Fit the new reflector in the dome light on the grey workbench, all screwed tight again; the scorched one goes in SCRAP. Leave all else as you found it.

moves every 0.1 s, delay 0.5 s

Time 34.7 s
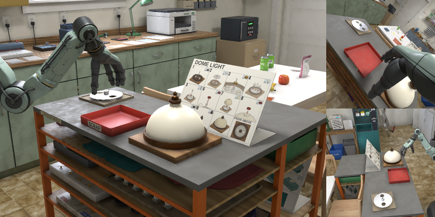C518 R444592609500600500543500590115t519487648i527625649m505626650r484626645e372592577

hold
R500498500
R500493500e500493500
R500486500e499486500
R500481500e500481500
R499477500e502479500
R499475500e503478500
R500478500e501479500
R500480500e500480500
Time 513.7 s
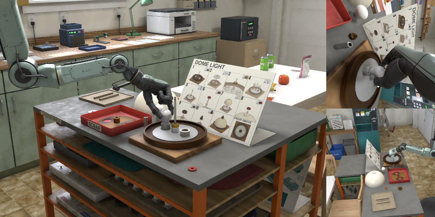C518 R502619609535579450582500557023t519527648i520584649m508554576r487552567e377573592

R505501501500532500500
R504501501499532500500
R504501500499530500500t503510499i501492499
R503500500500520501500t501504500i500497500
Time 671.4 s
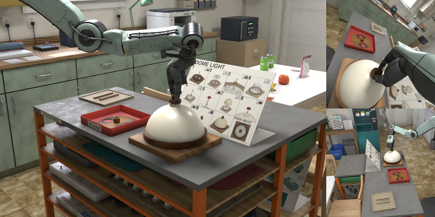C518 R511597599500600499484500599009t519535648i522575649m508552584r487548575e436544580

R500500500500539499500
R500500499499538500500t503511497m500501498r500501497
R500500499499536500500
R499500500499535500500
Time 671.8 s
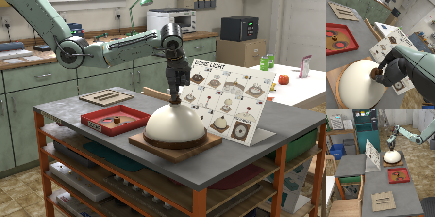C518 R511597599499600500543500590009t518536648i522575650m508552579r487549571e420557580

R499500500500534500500m500501499r500501499
R499500499500533499500
R499500499499533500500
R499500500499533501500
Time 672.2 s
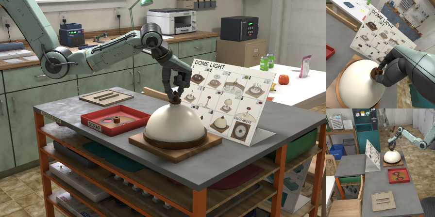C518 R511597599499600500586500551009t519536648i522575650m508553577r487550568e406565585

R500500500499533500500
R499500500499534500500
R499500500499534501500
R499500500499535501500
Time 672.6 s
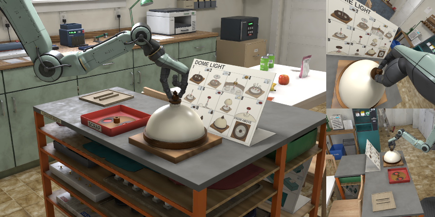C518 R511597599500600501600500495010t520536648i522575650m508554576r487551567e400568589

R499500500500537501500
R499500500500538501500
R499500500499539501500
R499500501499540501500
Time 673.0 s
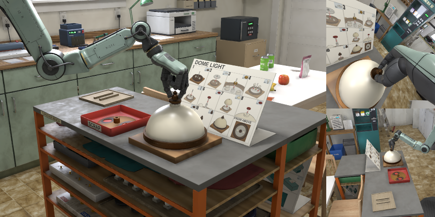C518 R511597599500600501584500445010t520536648i522575650m508554576r487551567e402567595

R500499501500536501500t501507498i500493498
R500499500500521501500t500502500i500498500
R500499500500507500500t500499500i500501500
R499499500500501500500
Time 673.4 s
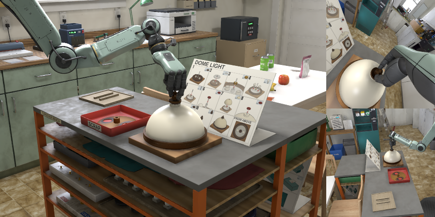C518 R511598599500600500545500411010t520536648i522575650m508554576r487551567e413561601

Rt501499500i500501500
Ri500501500
Rt500496500i500504500
Rt500494500i499507500m500499505r500498505
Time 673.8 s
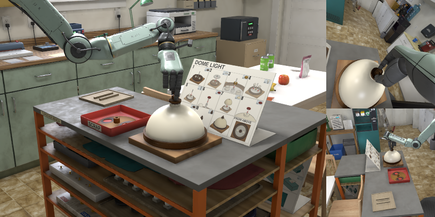C518 R511597599500600500511500401011t519534648i521576650m508554576r487551567e421554605

Rm500499507r500497507
Rm500500507r500498509
R500500499500495500500i499502500m500500507r500499507
R501500499500479500500m500500507r500500505
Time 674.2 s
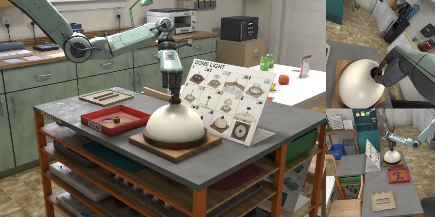C518 R511597599500600500511500401014t520533648i521578650m508554576r487551567e422554605

R501500500500466500500t500499501m500500503r500500503
R499500500500461500500t500498501i500502500m500500503r500500502
R499500500500460499500
R500500500501461499500
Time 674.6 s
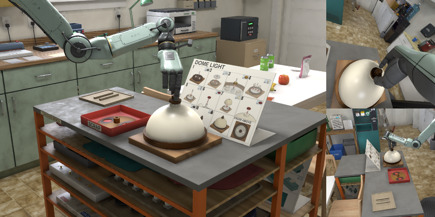C518 R511597599500600500519500402022t520528648i520585650m508553585r487548577e421555605

R501500500501463499500
R501500500500465499500
R500500500500465499500
R499500500501465500500
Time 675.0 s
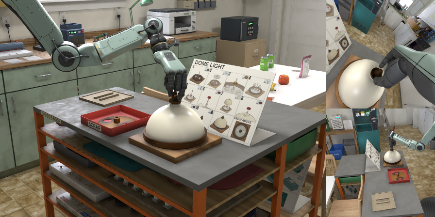C518 R511597599499600500571500429025t520526649i520587650m508553589r487548580e408563599

R499500500501466500500
R500500500501467499500
R501500500501467500500
R501500500501466500500
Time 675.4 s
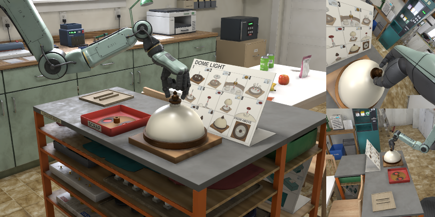C518 R511597599499600499595500470025t520526649i520587650m508553589r487548580e400567593

R500500500501466500500
R500499500501465500500
R500500501501464501500
R500500501501463501500
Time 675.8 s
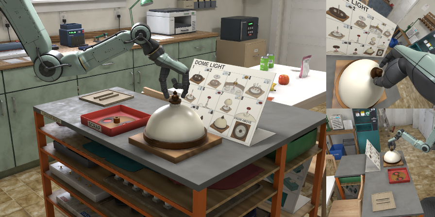C518 R511597599500600499598501522025t520526649i520587650m508553589r487548580e401567588

R500499500501461500500
R500499500501460500500t500501500i500499500
R500499500501460501500t500504499i500498499
R500499500501461501500t500508498i500494499m500500498r500500498
